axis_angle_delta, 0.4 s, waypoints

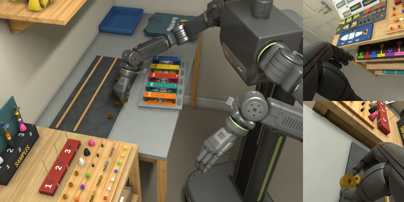R 517 -243 914, 0 0 -100, 71 71 0, 11, tips 13 23 104, 13 55 105, 5 38 53, -8 35 48, -18 34 44. L 381 390 1194, 0 0 -100, -99 -17 0, 81, tips 13 10 103, 18 -89 104, 3 -90 105, -11 -90 102, -24 -88 86. Base. Camera 698 927 1963, -19 -72 -67, -96 27 -2

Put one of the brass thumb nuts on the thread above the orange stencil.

right position: -7.1 -0.3 0.1; rotation: 0.00 0.01 1.00 30.2; gripper: 0.0; thumb: 0.1 1.3 -0.3; index: 0.1 -1.1 -0.3; middle: 0.0 0.0 0.0; ring: -0.1 0.1 -0.1; little: 0.0 0.1 -0.1
left position: 0.0 0.0 0.0; rotation: 0.87 -0.49 0.10 0.1
base: 0.0 0.0 0.0
